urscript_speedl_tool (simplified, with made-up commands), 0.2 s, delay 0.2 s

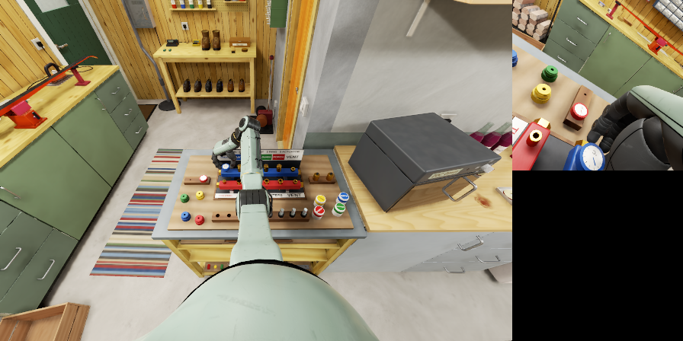R -154 684 629, -2 100 -1, -99 -1 13, 36, tips 20 25 148, 31 81 151, 8 80 150, -14 51 67. Base. Head 7 49. Camera 1680, 0 75 66, 100 0 0

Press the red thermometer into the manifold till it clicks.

speedl(in_tool([0.023, 0.056, -0.060, -0.01, -0.01, 0.47]), a=5)
rq_move(139)
set_thumb([0.000, 0.009, 0.001])
set_index([0.000, 0.000, 0.000])
set_middle([0.000, 0.006, 0.000])
set_ring([0.005, -0.009, 0.020])
set_base([0.000, 0.000, 0.00])
set_head([0.00, 0.00])
